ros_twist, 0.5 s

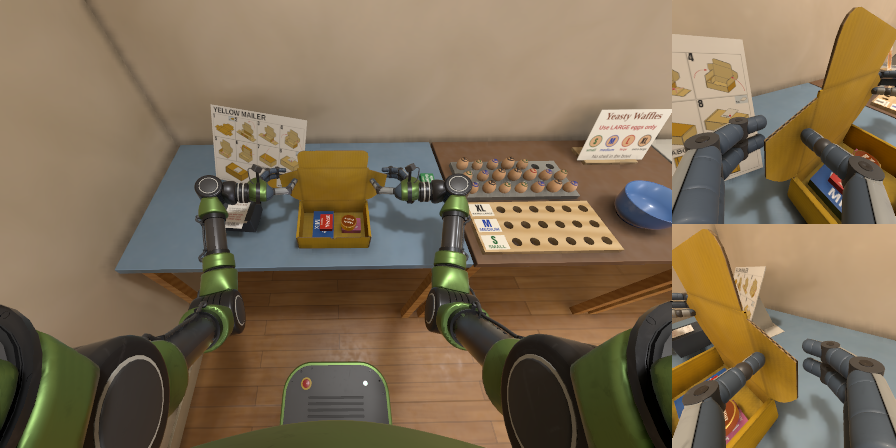R 703 -150 1004, 71 65 -26, 67 -74 0, 40, tips 0 -29 146, 12 28 146, -12 28 146. L 700 157 1005, 72 -64 -26, -66 -75 0, 37, tips 0 27 145, 12 -27 146, -12 -27 146. Base. Camera 106 0 1592, 57 0 -82, 0 -100 0

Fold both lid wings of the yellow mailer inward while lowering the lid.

right_twist: {linear: {x: -0.005, y: 0.001, z: -0.002}, angular: {x: 0.00, y: 0.00, z: -0.33}}
right_gripper: {position: 0.031}
right_thumb: {thumb_x: 0.000, thumb_y: 0.010, thumb_z: 0.001}
right_index: {index_x: 0.000, index_y: -0.007, index_z: 0.000}
right_middle: {middle_x: 0.000, middle_y: -0.010, middle_z: 0.000}
left_twist: {linear: {x: -0.004, y: -0.001, z: 0.000}, angular: {x: 0.00, y: 0.00, z: 0.32}}
left_gripper: {position: 0.030}
left_thumb: {thumb_x: 0.000, thumb_y: -0.010, thumb_z: 0.001}
left_index: {index_x: 0.000, index_y: 0.007, index_z: 0.000}
left_middle: {middle_x: 0.000, middle_y: 0.010, middle_z: 0.000}
cmd_vel: {linear: {x: 0.000, y: 0.000}, angular: {z: 0.000}}
